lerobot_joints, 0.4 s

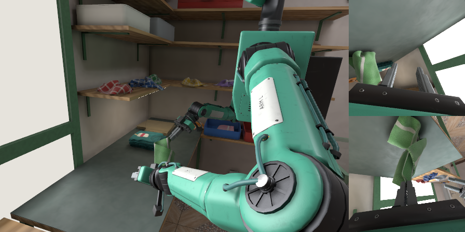R joints 7 38 -47 131 21 -56 12, 417 -55 1000, 50 57 -65, -76 65 -1, 3. L joints -12 71 -39 124 -36 -16 50, 424 276 966, 73 -48 -48, 68 54 50, 45. Torso joints 824. Base. Camera 141 830 1387, 28 -92 -28, -95 -30 5
{"right_j1.pos": 6.6, "right_j2.pos": 37.8, "right_j3.pos": -47.0, "right_j4.pos": 131.5, "right_j5.pos": 20.9, "right_j6.pos": -55.7, "right_j7.pos": 12.0, "right_grip.pos": 2, "left_j1.pos": -12.0, "left_j2.pos": 70.7, "left_j3.pos": -39.1, "left_j4.pos": 124.3, "left_j5.pos": -35.6, "left_j6.pos": -16.2, "left_j7.pos": 49.8, "left_grip.pos": 40, "t1.pos": 824.0, "forward.pos": 0.0, "left.pos": 0.0, "turn_left.pos": 0.0}

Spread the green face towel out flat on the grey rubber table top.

{"right_j1.pos": 11.2, "right_j2.pos": 36.5, "right_j3.pos": -51.0, "right_j4.pos": 134.1, "right_j5.pos": 12.5, "right_j6.pos": -59.3, "right_j7.pos": 4.5, "right_grip.pos": 3, "left_j1.pos": -12.0, "left_j2.pos": 70.7, "left_j3.pos": -39.1, "left_j4.pos": 124.3, "left_j5.pos": -35.5, "left_j6.pos": -16.2, "left_j7.pos": 49.8, "left_grip.pos": 40, "t1.pos": 823.9, "forward.pos": 0.0, "left.pos": 0.0, "turn_left.pos": 0.0}
